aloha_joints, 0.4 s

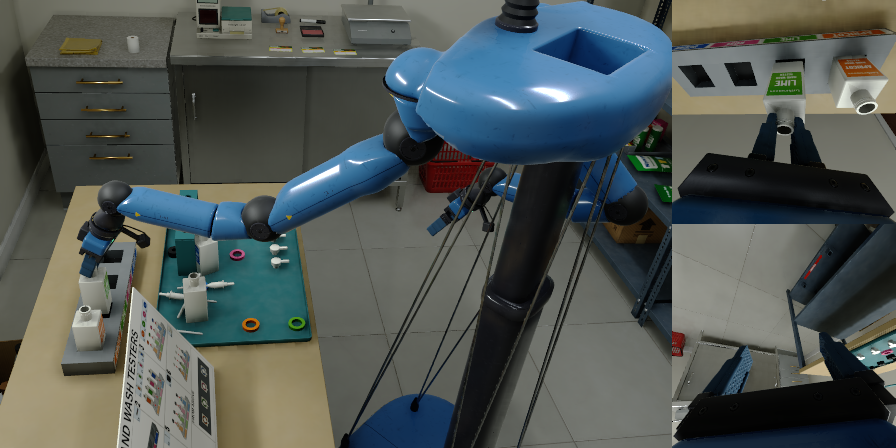R joints -4 -60 143 -3 -52 5, 211 -215 129, 52 0 -85, 0 100 0, 94. L joints 35 44 53 0 -73 0, 646 610 174, 34 23 -91, -57 82 0, 23. Torso joints 793. Base. Camera -500 1137 1160, 51 -63 -58, -74 -67 7
[0.610, 0.775, 0.924, 0.005, -1.282, -0.008, 0.24, -0.071, -1.050, 2.498, -0.051, -0.902, 0.092, 1.00, 0.793, 0.000, 0.000, 0.000]

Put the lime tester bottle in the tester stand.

[0.614, 0.766, 0.936, 0.009, -1.281, -0.016, 0.00, -0.071, -1.051, 2.499, -0.051, -0.901, 0.092, 1.00, 0.793, 0.000, 0.000, 0.000]
